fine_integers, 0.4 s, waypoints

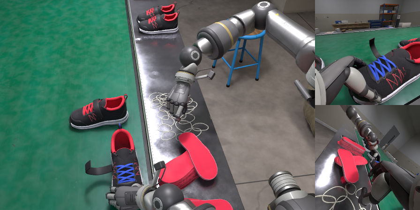R 606 -278 78, 5 24 -97, 51 83 23, 20, tips 14 17 90, 14 62 92, 5 37 62, -8 34 55, -18 33 50. L 800 -75 25, 0 -62 -79, -100 0 -1, 75, tips 13 5 105, 17 -82 106, 4 -83 106, -10 -86 103, -22 -80 90. Camera 773 378 788, -10 -71 -70, -99 14 0
60613,-27849,7808,-8399,-29913,-3808,2008,1406,1673,9038,1408,6194,9156,514,3688,6234,-829,3365,5534,-1804,3257,4990,80025,-7465,2476,18359,-18408,6415,7529,1280,543,10451,1748,-8195,10573,358,-8298,10580,-1041,-8629,10291,-2203,-8023,8960

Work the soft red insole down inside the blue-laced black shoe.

60245,-26850,5098,-1591,-30097,-7025,1987,1411,1653,9038,1411,6199,9152,514,3689,6244,-830,3364,5543,-1785,3253,4960,80074,-7451,2395,18373,-18378,6400,6070,1270,-3558,10250,1667,-6109,10669,329,-7209,10577,-974,-8113,10387,-2194,-7863,9054
